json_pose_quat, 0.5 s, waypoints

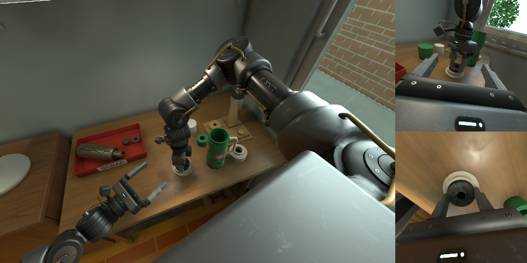R 446 -170 42, -1 0 -100, 82 -57 -1, 58. L 410 -42 130, 26 -97 0, -97 -26 0, 102. Base. Camera 116 -41 661, 55 -35 -76, -54 -84 0
{"right": {"position": [0.446, -0.170, 0.042], "rotation": [0.002, -0.887, -0.462, 0.002], "gripper": 0.058}, "left": {"position": [0.410, -0.042, 0.130], "rotation": [0.430, 0.559, -0.432, 0.562], "gripper": 0.102}, "base": [0.000, 0.000, 0.000]}

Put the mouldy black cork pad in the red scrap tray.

{"right": {"position": [0.455, -0.162, 0.074], "rotation": [0.001, -0.876, -0.483, -0.002], "gripper": 0.054}, "left": {"rotation": [0.429, 0.559, -0.433, 0.562]}}
